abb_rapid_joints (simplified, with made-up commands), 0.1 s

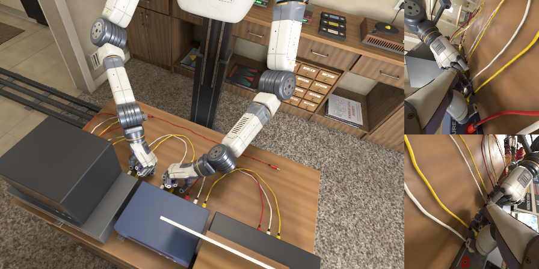R joints 35 19 -61 68 40 -38 -57, 601 -68 824, 52 -23 -82, 9 97 -22, 1, tips 16 35 107, 19 56 109, 6 45 62, -10 43 56, -22 42 51. L joints 30 14 -39 55 83 -42 -113, 613 63 825, 52 -15 -84, 8 99 -12, 2, tips 17 -34 106, 19 -56 108, 6 -45 62, -10 -44 56, -22 -42 51. Torso joints 871. Camera 916 187 1572, -60 -10 -79, -30 95 10
T_ROB_R: MoveAbsJ [35.0,18.6,-60.6,67.6,39.6,-38.1,-57.2], v10, fine, tool0;
T_ROB_R: g_MoveTo 1.3;
T_ROB_R: Set_thumb [15.8,34.6,106.7];
T_ROB_R: Set_index [19.3,56.5,108.7];
T_ROB_R: Set_middle [6.5,45.4,62.0];
T_ROB_R: Set_ring [-10.2,42.7,55.7];
T_ROB_R: Set_little [-22.0,42.1,50.9];
T_ROB_L: MoveAbsJ [29.8,14.5,-39.3,54.7,82.8,-41.6,-113.0], v10, fine, tool0;
T_ROB_L: g_MoveTo 1.6;
T_ROB_L: Set_thumb [17.3,-34.3,106.4];
T_ROB_L: Set_index [19.2,-56.5,108.3];
T_ROB_L: Set_middle [6.4,-45.5,62.4];
T_ROB_L: Set_ring [-9.8,-43.5,55.8];
T_ROB_L: Set_little [-22.1,-41.9,50.9];
Set_torso [871.2];

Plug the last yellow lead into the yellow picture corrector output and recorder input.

T_ROB_R: MoveAbsJ [35.0,18.6,-60.6,67.6,39.7,-38.0,-57.3], v10, fine, tool0;
T_ROB_R: g_MoveTo 0.4;
T_ROB_R: Set_thumb [17.2,42.2,103.3];
T_ROB_R: Set_index [20.3,48.7,104.1];
T_ROB_R: Set_middle [6.5,44.7,62.8];
T_ROB_R: Set_ring [-10.3,43.0,55.4];
T_ROB_R: Set_little [-21.6,42.1,50.9];
T_ROB_L: MoveAbsJ [29.9,14.4,-39.3,54.8,82.7,-41.5,-112.9], v10, fine, tool0;
T_ROB_L: g_MoveTo 0.0;
T_ROB_L: Set_thumb [18.7,-41.6,103.2];
T_ROB_L: Set_index [20.3,-48.6,103.5];
T_ROB_L: Set_ring [-10.8,-43.6,54.9];
T_ROB_L: Set_little [-21.7,-41.8,50.9];
